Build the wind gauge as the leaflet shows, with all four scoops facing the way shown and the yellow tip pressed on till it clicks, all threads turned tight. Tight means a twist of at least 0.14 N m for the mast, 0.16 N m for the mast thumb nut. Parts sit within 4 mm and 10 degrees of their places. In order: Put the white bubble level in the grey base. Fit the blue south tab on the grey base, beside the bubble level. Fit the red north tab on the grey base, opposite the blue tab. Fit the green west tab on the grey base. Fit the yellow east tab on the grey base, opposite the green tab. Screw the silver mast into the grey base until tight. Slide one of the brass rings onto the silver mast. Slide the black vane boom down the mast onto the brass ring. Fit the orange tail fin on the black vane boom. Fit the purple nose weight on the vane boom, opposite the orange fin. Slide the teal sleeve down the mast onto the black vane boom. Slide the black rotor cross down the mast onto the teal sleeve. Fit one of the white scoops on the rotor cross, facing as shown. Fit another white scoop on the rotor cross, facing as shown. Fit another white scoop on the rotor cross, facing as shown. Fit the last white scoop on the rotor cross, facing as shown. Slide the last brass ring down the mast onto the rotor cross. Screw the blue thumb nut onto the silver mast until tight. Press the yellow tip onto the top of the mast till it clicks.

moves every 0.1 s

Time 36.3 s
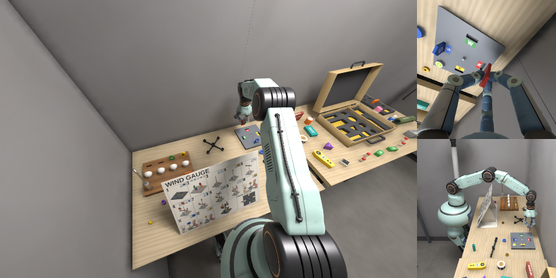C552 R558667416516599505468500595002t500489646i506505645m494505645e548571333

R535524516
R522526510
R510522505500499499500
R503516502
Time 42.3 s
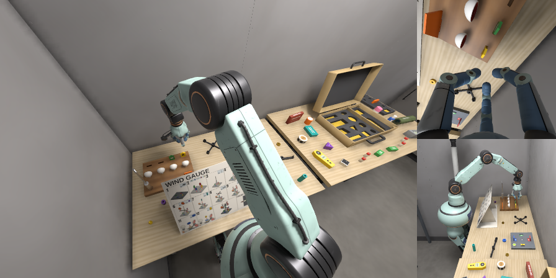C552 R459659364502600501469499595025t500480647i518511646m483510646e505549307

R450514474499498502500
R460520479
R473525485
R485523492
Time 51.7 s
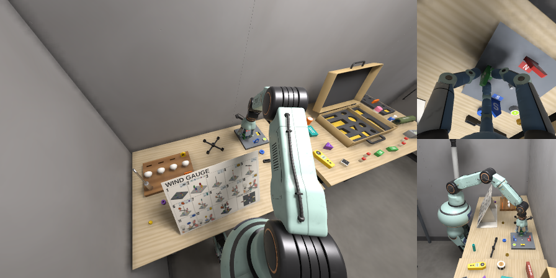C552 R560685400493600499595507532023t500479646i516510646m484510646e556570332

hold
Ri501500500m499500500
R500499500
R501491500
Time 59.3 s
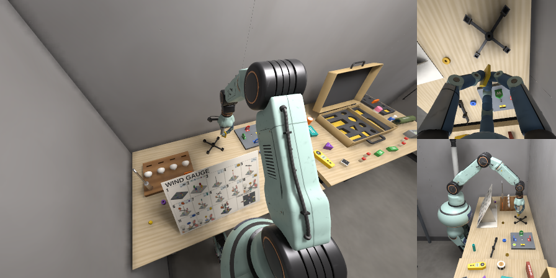C552 R526662386500600499548501588003t500489647i506506646m494506645e535547318

R557500521501521499500
R557501521501521500500
R556502521500521500500
R556503522500520499500
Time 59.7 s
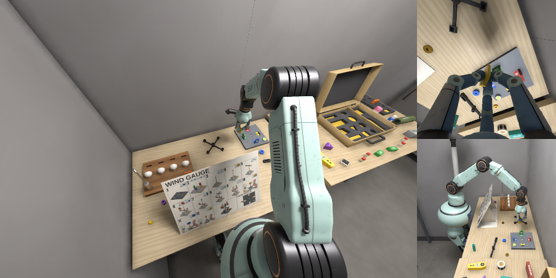C552 R552663395500600499574501568003t500489647i506506646m494506645e547552323

R557505522501519499500
R556507521501518500500
R555509521501517500500
R553514520501515499500
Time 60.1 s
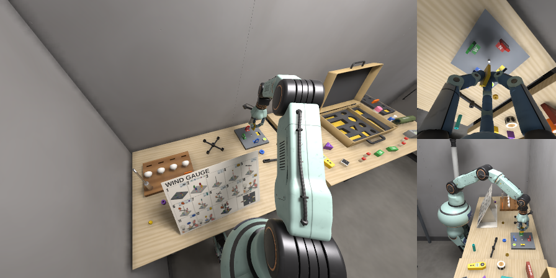C552 R576666405499600500589501546003t500489647i506506646m494506645e560563328

R549518518501513499500
R537523513501510500500
R525526509501507500500
R512522505500504499500
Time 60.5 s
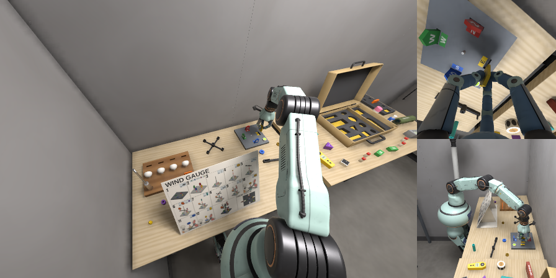C552 R591676410499600500594501533003t500489647i506506646m494506645e570578333

R503516502
R499508500
hold
R500500500
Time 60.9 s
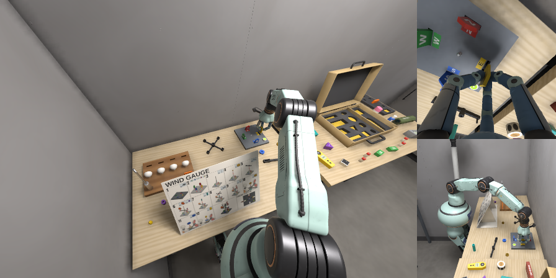C552 R591679410500600500595500532003t500489647i506506646m494506645e570582334

hold
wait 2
R501501500500500501500
R501502501498500504500
R501504501497500505500
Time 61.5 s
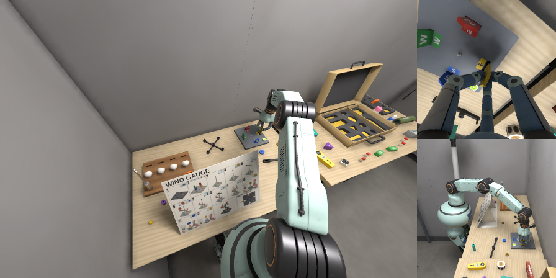C552 R591680410497600498595504532003t500489647i506506646m494506645e571584334

R500506501
R500506500
R499505500
R500505500
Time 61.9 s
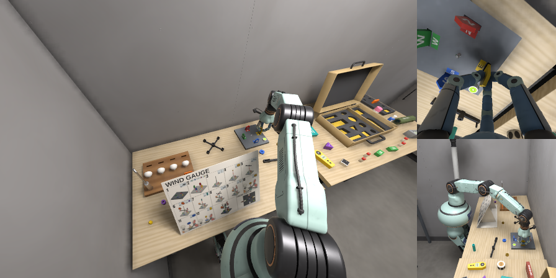C552 R591682410495600497594505532003t500489647i506506646m494506645e572588334

R500506500
R500506500
R500505500
R500505500
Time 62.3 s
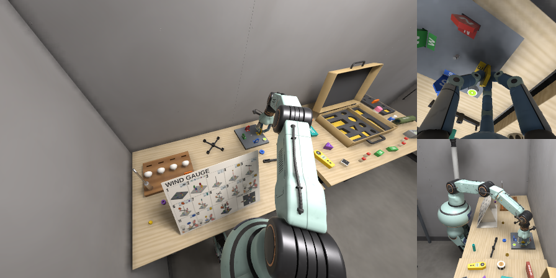C552 R591685410495600497594505532003t500489647i506506646m494506645e572590335

R500504500
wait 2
Rt500510495i490493494m509493494
Rt500503499i497498499m503498499
Rt500499500i501501500m499501500
Rt500497500i503501500m497501500
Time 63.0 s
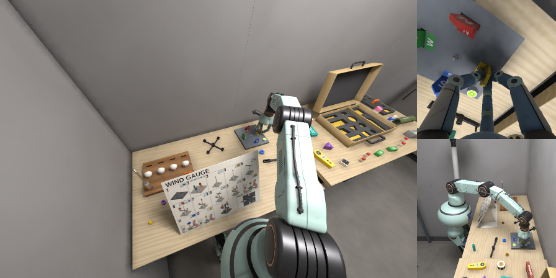C552 R591685410495600497594505532005t500488647i507507646m493507646e572590335

Rt500495499i505502499m495502499
Rt500491499i510504500m490504500
Rt500494500m491503501
Rt500497500i506502501m494502501
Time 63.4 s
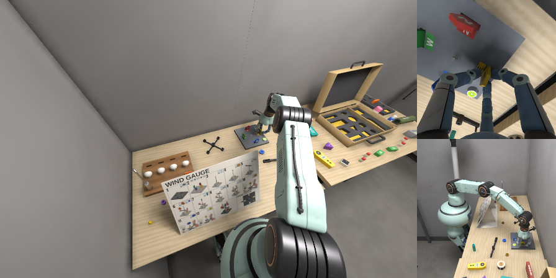C552 R591685410495600497594505532019t500481646i513509646m487509645e572591335

hold
Rt500501500
R500497500
R500488500
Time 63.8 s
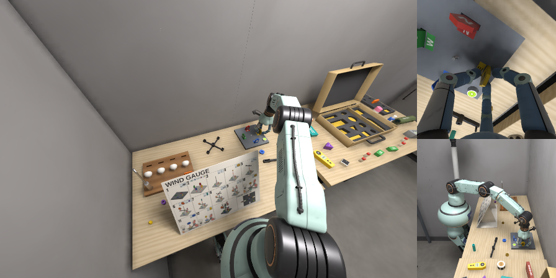C552 R591685410495600497594505532024t500480646i517510646m483510646e572590335

R500477500
R499469500500498500500
R494466497500495500500
R481464489500491500500
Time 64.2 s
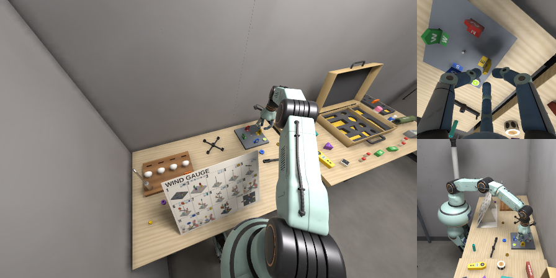C552 R591675410495600498594505534024t500480646i517510646m483510646e571581333

R467464481500486500500
R458468475500482500500
R453473472499480500500
R451477470499478501500
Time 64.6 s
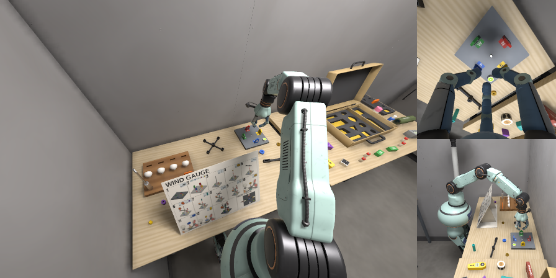C552 R573659400497600497581504558024t500480646i517510646m483510646e561558326

R450479470499476501500
R450480470499474500500
R450481470500472500500
R450481470500471501500
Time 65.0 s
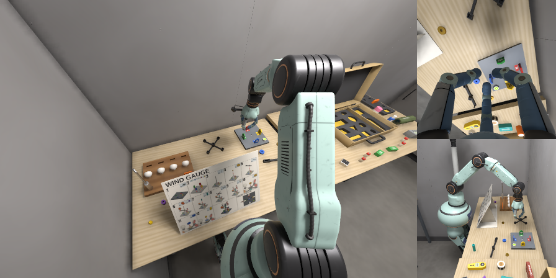C552 R551650386498600497553504585024t500480646i517510646m483510646e549542315

R450481469499470501500
R450481470499470501500
R449481470499468501500
R449481470499467501500
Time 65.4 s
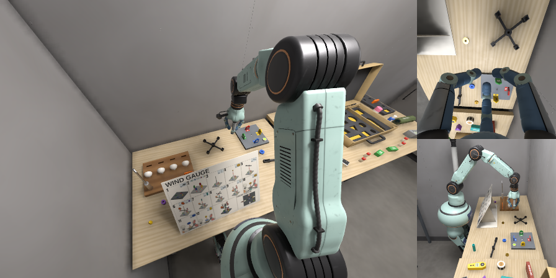C552 R529642373499600496509504599024t500480646i517510646m483510646e540532304

R449481470499467501500
R450481471500466501500
R450482471500466501500
R448482471499465501500
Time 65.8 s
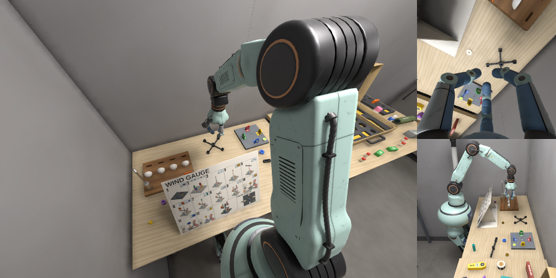C552 R510635361501600496465504594024t500480646i517510646m483510646e532525293

R448482470499465501500
R449483471500465501500
R449483471500465501500
R448484471500466501500
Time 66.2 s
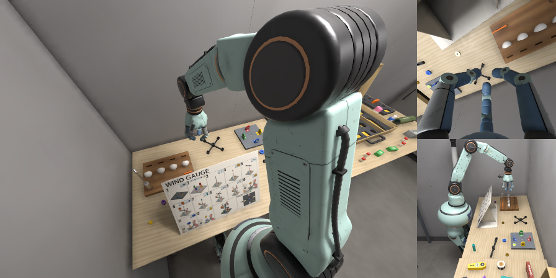C552 R487627348502600497422503562024t500480646i517510646m483510646e526522285

R447485471500466501500
R447486471499467501500
R447488470499468501500
R448490471500470502500
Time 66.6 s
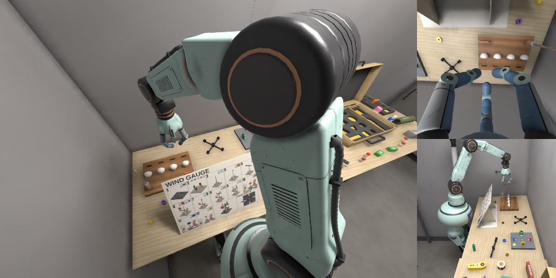C552 R462620333503600499401503510024t500480646i517510646m483510646e518523280

R447490470500471502500
R448493470500473501500
R448497470500474501500
R449502471500476501500
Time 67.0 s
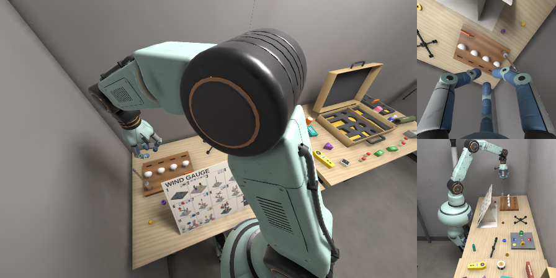C552 R439617320502600500405502468024t500480646i517510646m483510646e507526277

R454508473499479502500
R466517479499484502500
R479521487500489501500
R490520494
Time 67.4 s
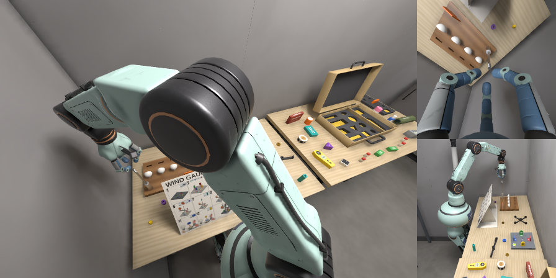C552 R424622311501600500416501446024t500480646i517510646m483510646e497532276

R497515498
R500508500499500501500
hold
R501500500500500500500
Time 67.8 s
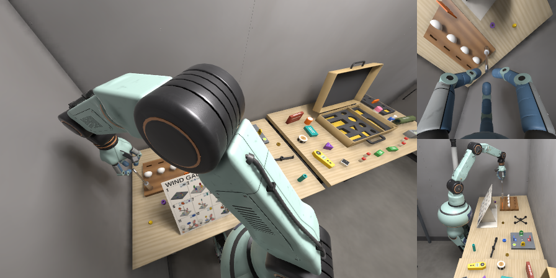C552 R422627310500600500417500444024t500480646i517510646m483510646e496534277

hold
R500500500
hold
hold
R500510499
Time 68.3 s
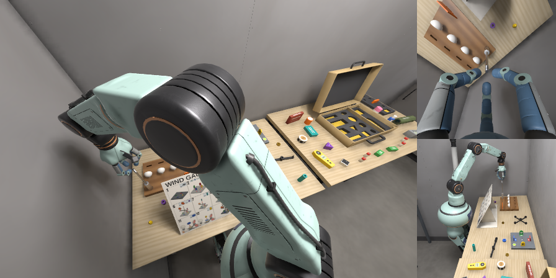C552 R422627310500600500417500444024t500480646i517510646m483510646e496534276

R500520499
R499525499
R500526499
R500527500
